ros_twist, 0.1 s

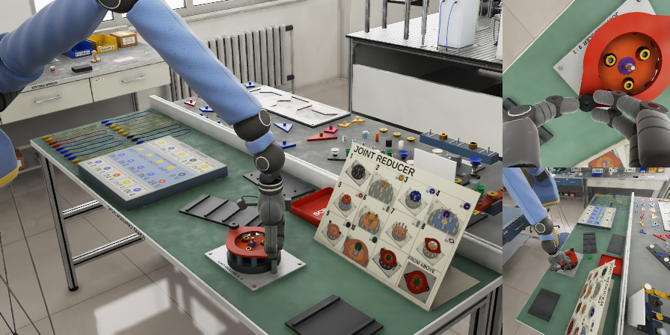R 77 -1013 74, 0 0 -100, 97 23 0, 19, tips 0 -22 158, 15 20 160, -15 18 160. Base. Camera -1157 -1422 905, 85 32 -41, 32 -94 -6

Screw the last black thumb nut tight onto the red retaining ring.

twist: {linear: {x: 0.000, y: 0.000, z: 0.000}, angular: {x: 0.00, y: -0.04, z: -1.97}}
gripper: {position: 0.004}
thumb: {thumb_x: 0.000, thumb_y: 0.000, thumb_z: 0.000}
index: {index_x: 0.000, index_y: 0.000, index_z: 0.000}
middle: {middle_x: 0.000, middle_y: 0.000, middle_z: 0.000}
cmd_vel: {linear: {x: 0.000, y: 0.000}, angular: {z: 0.00}}
